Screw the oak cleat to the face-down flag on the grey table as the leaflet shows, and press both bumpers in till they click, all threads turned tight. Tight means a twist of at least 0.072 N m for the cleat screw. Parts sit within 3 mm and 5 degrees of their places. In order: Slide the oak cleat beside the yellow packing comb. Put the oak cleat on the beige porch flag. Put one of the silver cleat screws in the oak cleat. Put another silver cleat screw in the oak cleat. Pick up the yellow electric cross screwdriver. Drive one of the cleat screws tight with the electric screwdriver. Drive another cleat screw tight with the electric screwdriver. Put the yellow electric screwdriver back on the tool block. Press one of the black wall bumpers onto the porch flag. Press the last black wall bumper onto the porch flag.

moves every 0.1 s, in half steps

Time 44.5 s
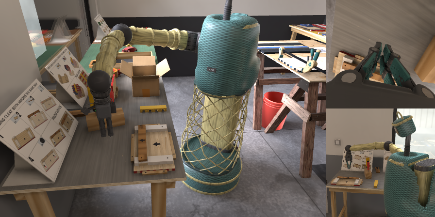C530 R442645445500600500475499597008e444570565

R605524433
R605524433
R597524436
R584522442
R563514457
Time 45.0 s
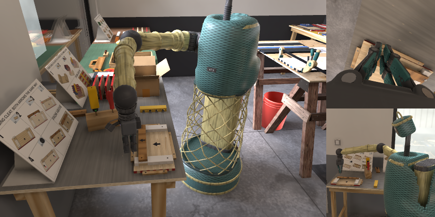C530 R467652427500600501475499597008e459574547

R542508473
R519504489
R505502497
hold
hold
hold
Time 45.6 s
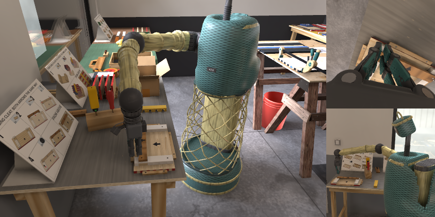C530 R471652425500600500475500597008e462576543

R505500504
R508502504
R511502505
R511502505
R511502505
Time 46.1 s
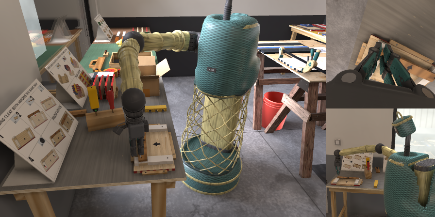C530 R473653426500600500475500597008e462575544

R508504504
R504508502
R500510500
R500512500
R500510500
